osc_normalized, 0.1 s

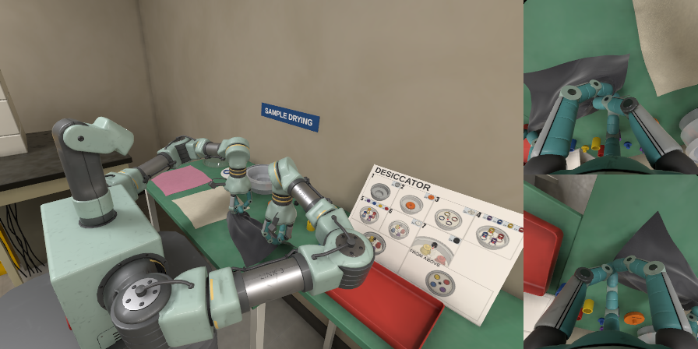R 457 -113 77, 0 0 -100, 0 100 0, 4, tips 0 3 144, 10 6 140, -12 10 144. L 455 106 76, 0 1 -100, -1 100 1, 8, tips 0 -21 132, 9 0 139, -6 2 137. Base. Camera -6 -549 616, 59 68 -44, 76 -65 3

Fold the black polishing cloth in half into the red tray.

[-0.002, -0.002, 0.032, 0.000, 0.000, 0.000, 0.82, 0.000, 0.000, 0.000, 0.000, 0.000, 0.000, 0.000, 0.000, 0.000, 0.000, 0.001, 0.032, 0.000, 0.000, 0.000, 0.93, 0.000, 0.000, 0.000, 0.000, 0.000, 0.000, 0.000, 0.000, 0.000, 0.000, 0.000, 0.000]
